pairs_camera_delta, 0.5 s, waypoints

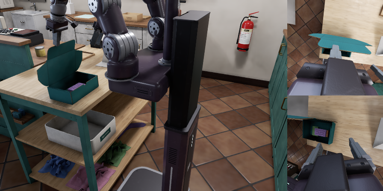R -288 -316 1310, -42 86 28, 7 -28 96, 89. L -440 -266 1108, -28 76 58, 42 -44 79, 0. Base. Camera 602, 0 -87 -49

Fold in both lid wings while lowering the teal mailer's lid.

R: position x=-53 y=-5 z=-25 rotation rx=-0.1 ry=+0.0 rz=-0.1 grip=-1 | L: position x=+23 y=+75 z=+27 rotation rx=-0.6 ry=+0.4 rz=-0.7 | base forward=+0 left=+0 turn_left=+0.0
